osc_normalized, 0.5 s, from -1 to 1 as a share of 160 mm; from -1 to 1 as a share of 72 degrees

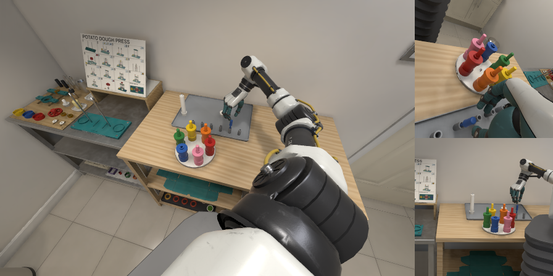R 375 -550 128, 0 0 -100, 26 97 0, 27, tips 15 26 124, 24 68 126, 6 68 125, -10 40 66, -21 39 60. Base. Head -44 50. Camera 51 -61 648, 45 -45 -77, -70 -72 1

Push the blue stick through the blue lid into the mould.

[-0.001, 0.003, -0.195, 0.000, 0.000, 0.000, 0.64, 0.000, 0.031, 0.000, 0.000, -0.037, 0.000, 0.000, -0.035, -0.001, 0.000, 0.000, 0.000, 0.000, 0.000, 0.000, 0.000, 0.000, 0.000, 0.000, 0.000]
